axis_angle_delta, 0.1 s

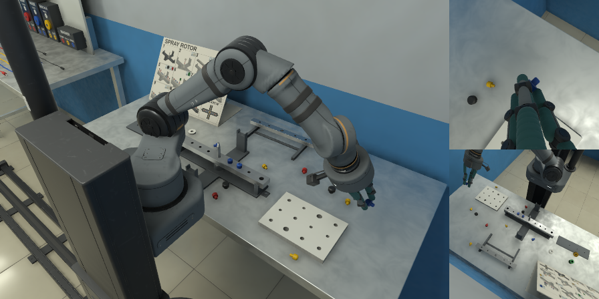R 425 -388 144, 49 -24 -84, -25 -96 13, 21. Base. Camera -273 -501 777, 61 51 -61, 64 -77 -1

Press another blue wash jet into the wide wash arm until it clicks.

position: -0.2 0.1 1.4; rotation: 0.32 -0.67 -0.67 8.2; gripper: 0.9
